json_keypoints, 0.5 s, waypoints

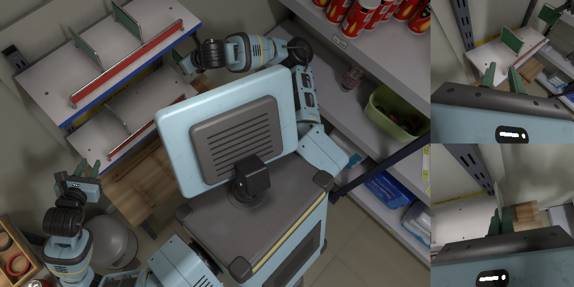R 557 -203 432, 63 2 -78, 1 -100 -1, 4. L 471 238 432, 57 -68 -45, -77 -64 -1, 28. Base. Camera 23 248 1417, 23 -30 -92, -70 -72 6
{"right": {"points": [481.4, -204.7, 525.3, 556.8, -190.9, 432.3, 557.1, -214.9, 432.0]}, "left": {"points": [402.2, 319.6, 486.6, 452.1, 222.2, 431.8, 489.3, 252.9, 432.3]}, "base": [0.0, 0.0, 0.000]}

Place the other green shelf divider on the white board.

{"right": {"points": [480.8, -69.0, 519.9, 556.4, -56.8, 426.9, 556.6, -77.1, 426.6]}, "left": {"points": [402.0, 319.8, 486.6, 451.9, 222.4, 431.8, 489.1, 253.1, 432.4]}, "base": [-0.1, 0.0, 0.000]}
